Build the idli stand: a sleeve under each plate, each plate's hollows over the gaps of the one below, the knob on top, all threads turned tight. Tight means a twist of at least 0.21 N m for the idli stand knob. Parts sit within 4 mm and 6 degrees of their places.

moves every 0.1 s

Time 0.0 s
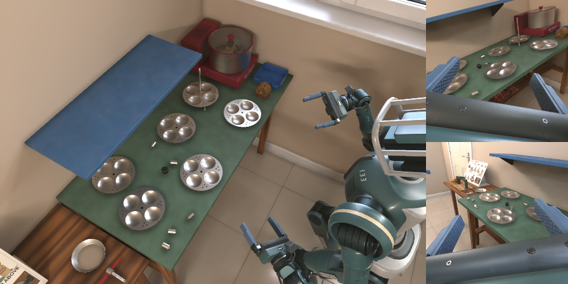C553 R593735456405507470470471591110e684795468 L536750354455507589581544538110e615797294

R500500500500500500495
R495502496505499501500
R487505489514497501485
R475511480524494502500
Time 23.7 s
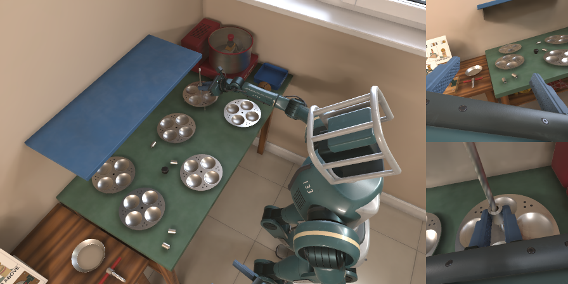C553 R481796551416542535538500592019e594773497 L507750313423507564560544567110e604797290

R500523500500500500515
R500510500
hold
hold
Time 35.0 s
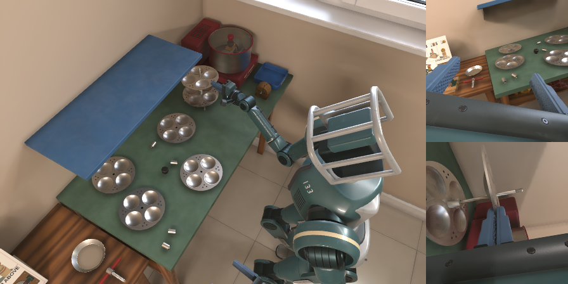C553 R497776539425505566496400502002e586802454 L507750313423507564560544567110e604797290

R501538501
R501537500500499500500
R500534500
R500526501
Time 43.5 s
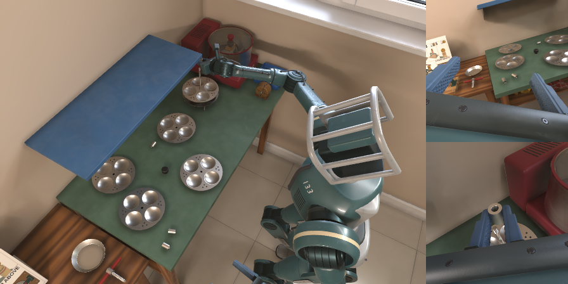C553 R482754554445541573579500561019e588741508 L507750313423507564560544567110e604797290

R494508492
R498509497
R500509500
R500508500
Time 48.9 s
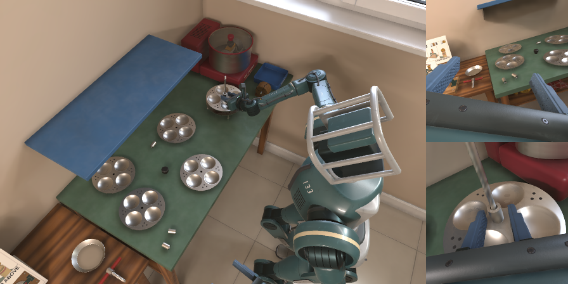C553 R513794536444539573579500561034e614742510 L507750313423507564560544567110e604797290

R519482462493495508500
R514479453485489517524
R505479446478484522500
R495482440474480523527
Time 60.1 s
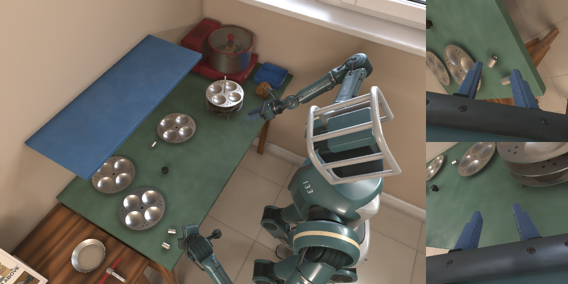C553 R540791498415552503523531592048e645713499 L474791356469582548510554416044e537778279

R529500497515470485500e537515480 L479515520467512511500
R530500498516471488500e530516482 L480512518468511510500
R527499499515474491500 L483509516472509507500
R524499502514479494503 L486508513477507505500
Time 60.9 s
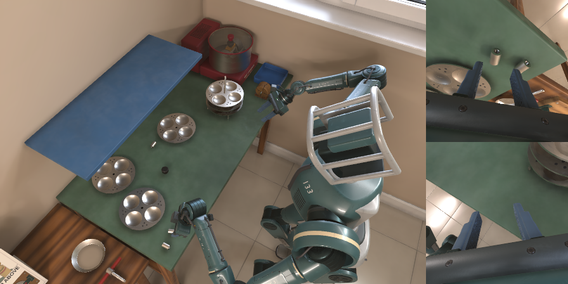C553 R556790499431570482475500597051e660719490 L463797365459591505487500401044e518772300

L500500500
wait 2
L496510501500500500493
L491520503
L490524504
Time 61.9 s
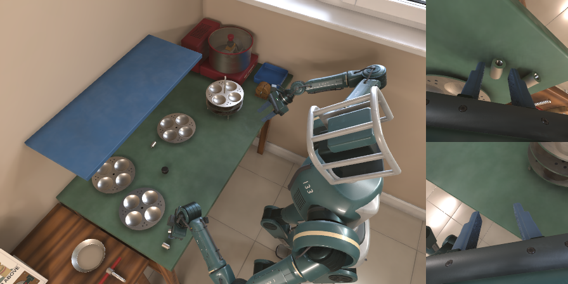C553 R556790499431570483475500597051e660719490 L459808367460591505488500401037e520775302

L500504500
L500501500
hold
L500500500500500500477
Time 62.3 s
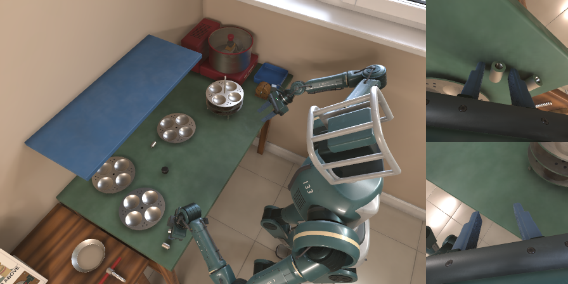C553 R556790499431570483475500597051e660719490 L459809367460591505488500401037e520776302

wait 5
L500500500500500500492
hold
hold
L500500500500500500504
hold
hold
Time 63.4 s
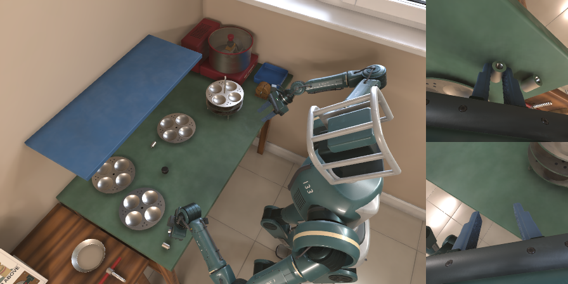C553 R556790499431570483475500597051e660719490 L459809367460591505488500401019e520776302

L500485500
L500471500499503501500
L500466502493514504500
L501473503488527506500
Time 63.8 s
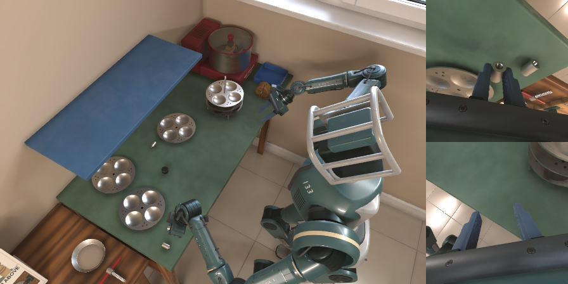C553 R556790499431570483475500597051e660719490 L459802367459591505484498401019e518772302

L502476506485534508500
L503477507484535508500
L504478510483535508500e491479495
L504479511483535509500
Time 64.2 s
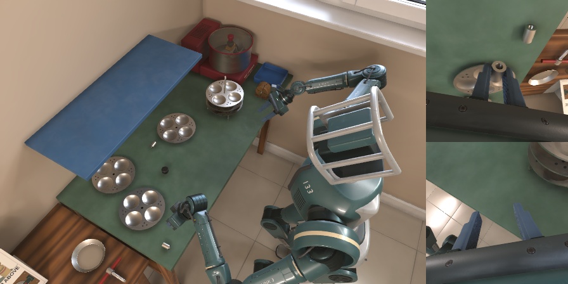C553 R556790499431570482475500597051e660719490 L460791370451587507438471427019e514765299

L505479512483535509500
L506480512483535509500
L506480514483535509500
L507481515482535510500
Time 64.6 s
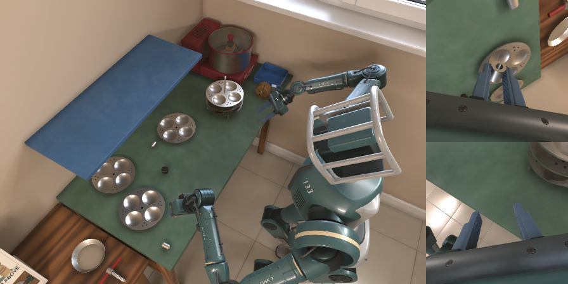C553 R556790499431570483475500597051e660719490 L462782375444582513418448475019e511757298

L507481517482535511500
L507481517483534512500
L508481518483534512500
L509481519483534513500
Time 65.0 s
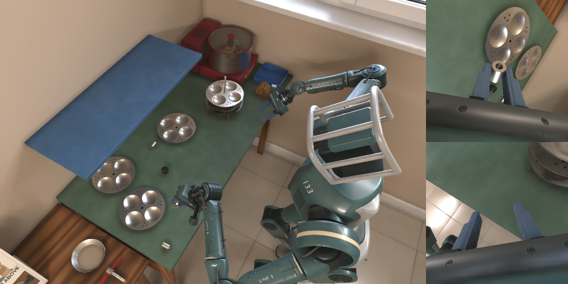C553 R556790499431570483475500597051e660719490 L466774382439576522430435529019e509751298

L509481522484534514500
L509482523484533515500
L510482524484532516500
L511482525484533518500e496482504
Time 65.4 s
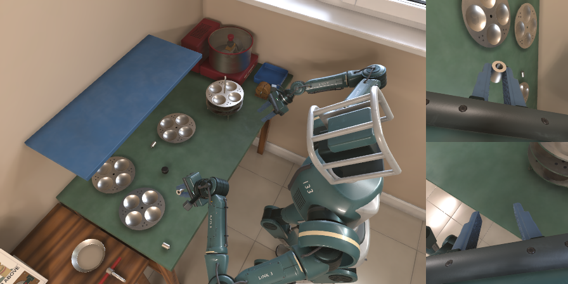C553 R556790499431570483475500597051e660719490 L470767392436569534469436571019e507744300

L512482527485532519500e496482504
L512483529485531520500
L513484532486531522500
L513484533487529522500
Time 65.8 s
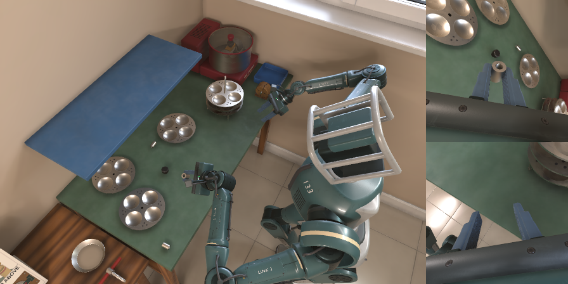C553 R556790499431570483475500597051e660719490 L475760404436560549522453585019e505737303

L512487530489525520500
L510489525491519517500
L506494515495511510500
L502498506499504504500
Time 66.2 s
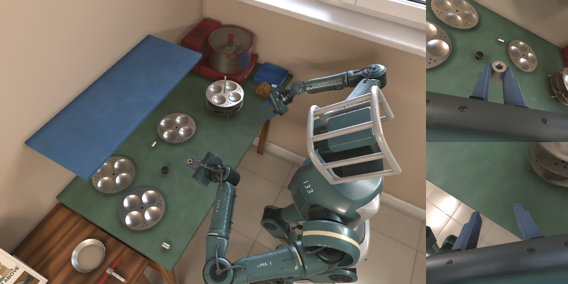C553 R556790499431570482475500597051e660719490 L479755414438552559554473580019e504733307

hold
L500500499500500500500
hold
hold
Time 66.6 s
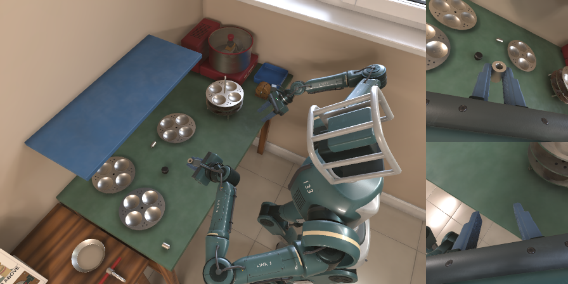C553 R556790499431570482475500597051e660719490 L479755414439551560555473579019e504734307

B500499499
B504496492
B511491480
B519484465
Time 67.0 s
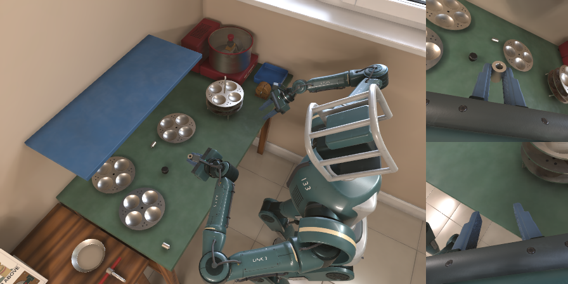C553 R558790503430570485479500598051e662719491 L479755422441551562558473577019e501734311

B526477452
B533470441
B537466432
B540463426
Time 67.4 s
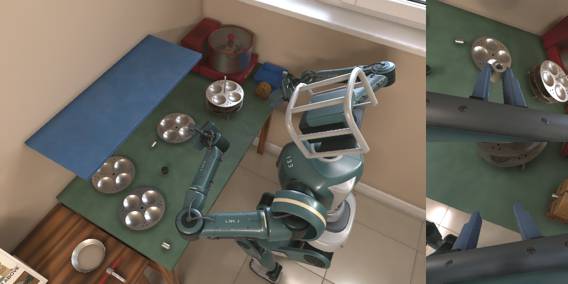C553 R570790523429570496494500600051e671719495 L478755454451551570569473568019e483734344

B541462423
B540462424
B538464428
B535468435
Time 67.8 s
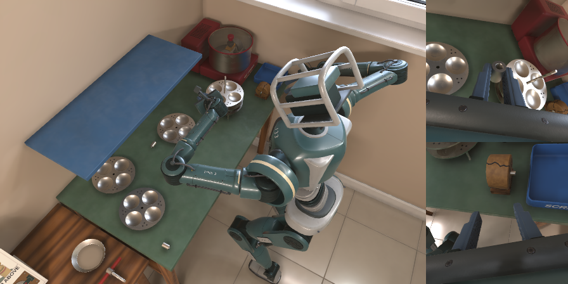C553 R594790550430570513518500598051e684719498 L489755505469551580583473549019e468734392

B530473445
B524479455
B516485469
B509493484
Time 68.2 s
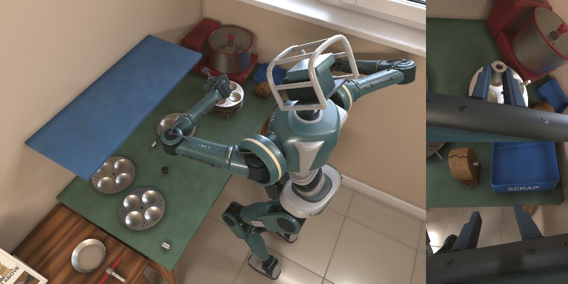C553 R608790560432570521529500596051e692719498 L498755528479551583588473539019e464734422

hold
hold
L500500499
hold
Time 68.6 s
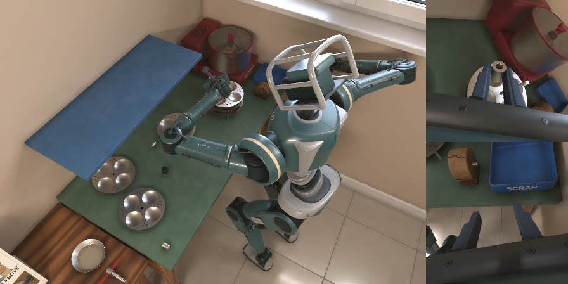C553 R608790560432570521530500596051e692719498 L498755528479551583588473539019e463734424

hold
hold
L501499501500501501500
L507498506501505505500
L513496512502509510500
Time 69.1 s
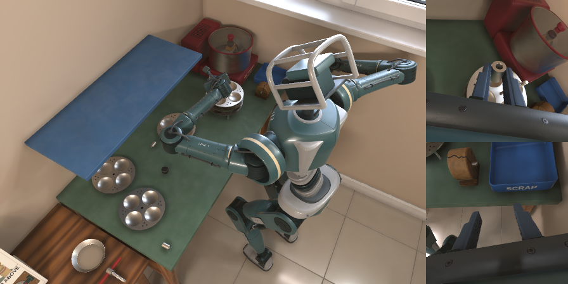C553 R608790560432570521530500596051e692719498 L499755529480550584590476536019e464733424

L521494519503513515500
L525493524504515517500
L525495523504514515500
L519498518503510511500
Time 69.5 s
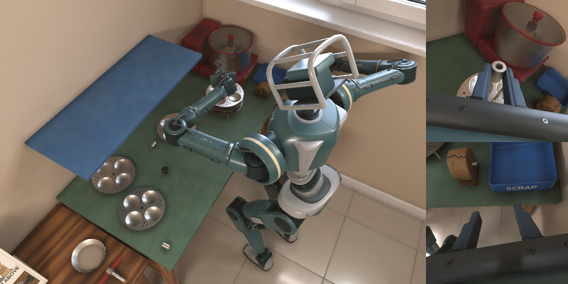C553 R608790560432570521530500596051e692719498 L509753538486543589598495517019e467731432

L511499510502505506500
hold
L500500500500500500500
hold
L501500500
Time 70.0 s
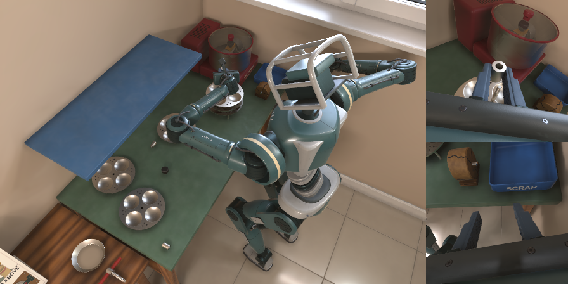C553 R608790560432570521530500596051e692719498 L511753541488541591599500513019e468731434

L506501497
L510504495
L508507496501500500500
L504508499
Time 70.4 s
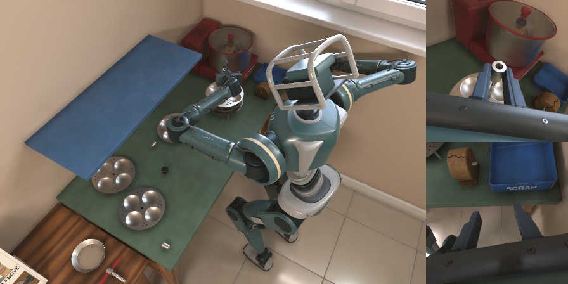C553 R608790560432570521530500596051e692719498 L514754539488540591599500513019e469732435

L501508500
L500507500
L500507500
L500506500
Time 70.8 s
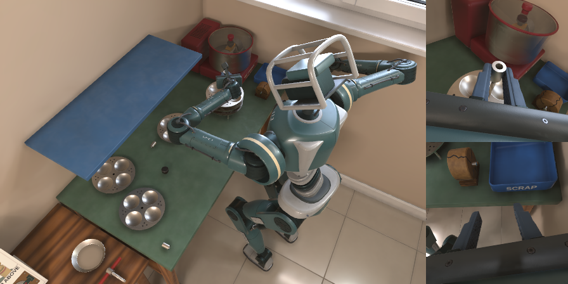C553 R608790560432570521530500596051e692719498 L514757539488540591599500513019e469735435

hold
L500501500
hold
hold
L500513500
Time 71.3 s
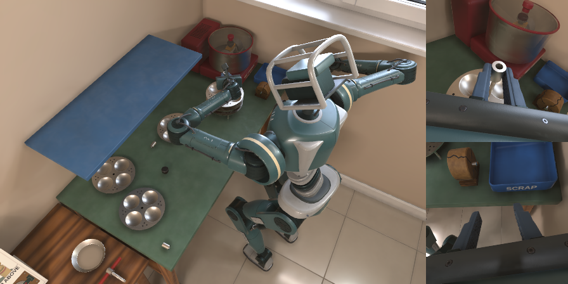C553 R608790560432570521530500596051e692719498 L514758539488540591599500513019e469735435

L500528499
L500538499
L500539500
L500539500
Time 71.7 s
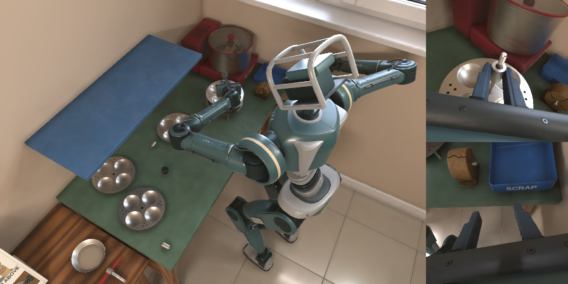C553 R608790560432570521530500596051e692719498 L514772539488540591599500513019e470744435

L500536499
L500527499
L500518500499500500515
L500508500
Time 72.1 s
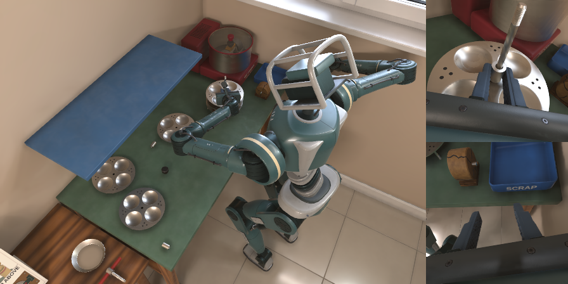C553 R608790560432570521530500596051e692719498 L515783539488540591599500513023e471752434

hold
hold
hold
hold
R500500500503498498500 L502493485
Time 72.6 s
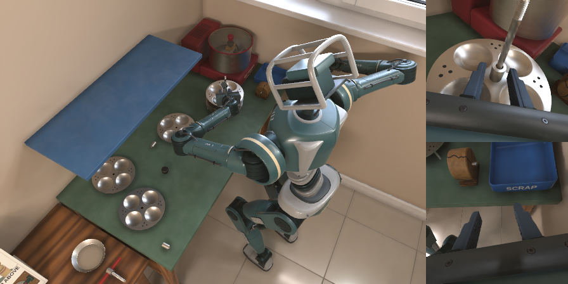C553 R608790560432570521530500596051e692719498 L515784539488540591599500513034e471752434

R500500500507495495500 L503486470502500498500
R501500500510493493500 L503481464508500486500
R501500501511492492500 L500479465514500472505
R500500501512491491500 L494477468518500464500
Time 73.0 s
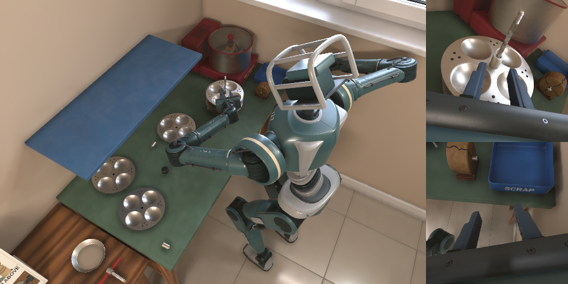C553 R608791560436573524520486597051e692716499 L515777526495533594597479512034e466755420

R500500501513490490500 L487475470520498462513
R500500502514490490500 L480475471522496462500
R500500503514491491500e497492503 L473474469523494462521
R499499502512492493500 L467476466522492466500e529539441
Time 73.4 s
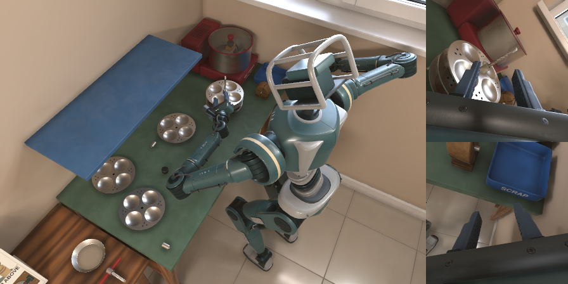C553 R608791561442576530505467594051e690712500 L509768515502507600576435504050e470771393

R498499503511493494500 L462478463522491469512e537536444
R497498505511495497500 L457481458520491474500e543531445
R495498506511496502500 L452485452517490478510
R494497506509500507500 L452490447512491484500
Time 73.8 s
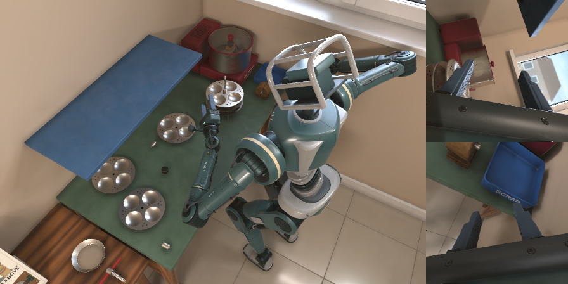C553 R607790563442572538495450587051e690711501 L491758496485479597540409486075e486783370

R493497508505504511500 L454494446508493489508
R493497507501507513500 L457499445503495492500
R494498507498508513500 L459503443500497494500
R494498506496509512500 L462506441498498495508
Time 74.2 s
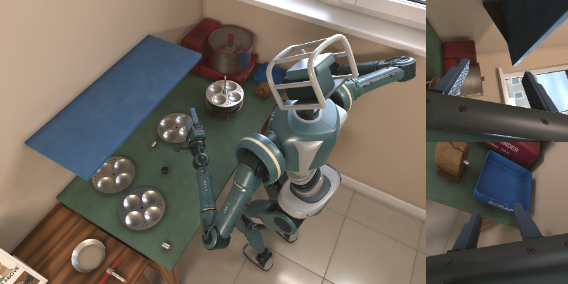C553 R604789566435561546511448585051e692718500 L473757473476476594529406483083e506784350

R494499507494510511500 L464510439496499495500
R494499507493511511500 L466513437494500495507
R495500506492511510500 L468515436493500495500
R495500506491512509500 L471517435493500495507
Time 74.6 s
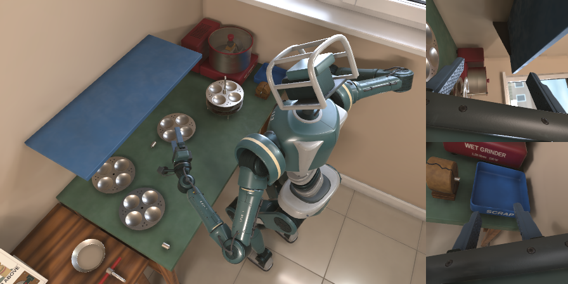C553 R601788569433555550531459586051e694730497 L460761448475485596523403491098e522781340

R495501507491513508500 L473518434493500494500
R494501506490513507500 L475519434493500494505
R494501506489513506500 L476520433494499493500
R494501506489513505500 L478521433494499493500
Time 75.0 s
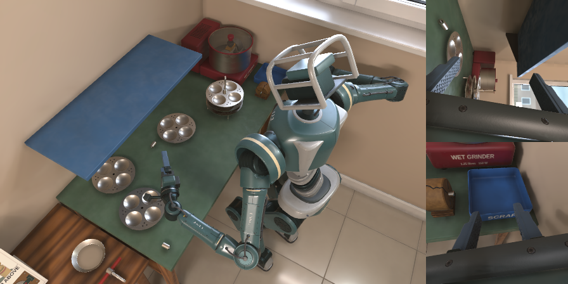C553 R599788572438556555550475583051e693743496 L449769422475498597515401501110e530775334

R494501507489513504500 L480522432494499493500
R494501507488513503500 L481523432495499494500
R495501506488513502500 L482524432496499494500
R495502506489512501500 L483523433496498494500
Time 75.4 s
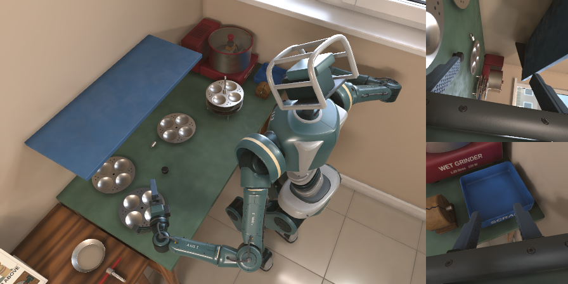C553 R597788575446562557566490574051e690748502 L442778395475508597506401509110e530770331

R495502505490511501500 L484523432496498494500
R496501504491510500500 L485522437496498494500
R497500503492508499500 L487518446497498495500
R498500502495506499500e496492513 L491513462
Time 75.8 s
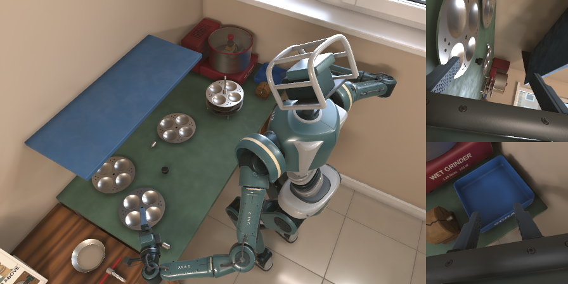C553 R596789577455570556577499564051e687748509 L435786370474515595497401515110e523766330

R500500501498503500500 L496507481500499498500
hold
hold
hold
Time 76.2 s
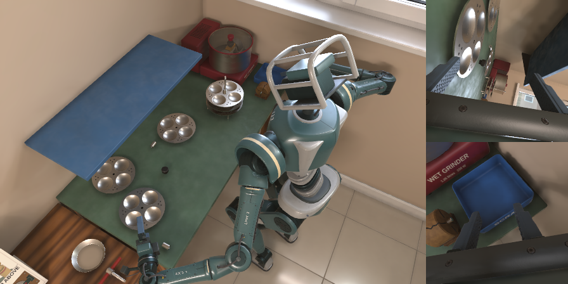C553 R596789577456570556578500562051e687746511 L434788365474515595496401515110e521766330

hold
hold
R499501500 L500500499
hold
R499500500
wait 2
